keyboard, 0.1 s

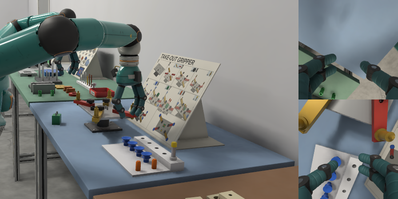R -51 266 1159, 3 100 1, 70 -3 72, 35, tips 0 -27 145, 12 26 147, -12 26 146. L -353 212 1671, 0 100 0, -57 0 -82, 41, tips 0 30 145, 12 -29 146, -12 -29 146. Base. Camera 1217, 1 19 98, 100 -5 0

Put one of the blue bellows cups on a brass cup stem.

R> f4 s7 q7 j1 L> x1
